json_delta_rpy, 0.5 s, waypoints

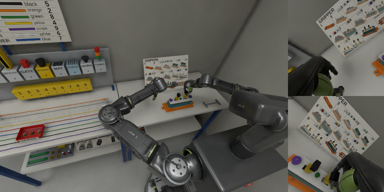R 521 -159 153, 0 -5 -100, 100 -1 0, 10, tips 15 29 124, 16 64 125, 6 45 63, -10 43 56, -22 41 51. L 515 121 178, -1 -1 -100, -100 0 1, 19, tips 16 -23 124, 15 -71 126, 7 -43 74, -10 -40 66, -21 -40 59. Base. Camera -38 390 815, 65 -24 -72, -28 -96 7

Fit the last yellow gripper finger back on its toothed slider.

{"right": {"position": {"x": -0.2, "y": -0.7, "z": -10.5}, "grip": 0.00, "thumb": {"thumb_x": 0.7, "thumb_y": 10.9, "thumb_z": -3.0}, "index": {"index_x": 0.9, "index_y": -10.5, "index_z": -3.1}, "middle": {"middle_x": 0.0, "middle_y": 0.0, "middle_z": -0.1}, "ring": {"ring_x": -0.1, "ring_y": 0.3, "ring_z": -0.3}, "little": {"little_x": 0.6, "little_y": -0.7, "little_z": 0.1}}, "left": {"position": {"x": 0.1, "y": 0.1, "z": -0.1}, "grip": 0.21, "thumb": {"thumb_x": -0.1, "thumb_y": -0.1, "thumb_z": 0.0}, "index": {"index_x": 0.0, "index_y": 0.3, "index_z": 0.0}, "middle": {"middle_x": 0.0, "middle_y": -0.1, "middle_z": 0.2}, "ring": {"ring_x": 0.0, "ring_y": 0.1, "ring_z": 0.0}, "little": {"little_x": -0.2, "little_y": -0.1, "little_z": -0.5}}}
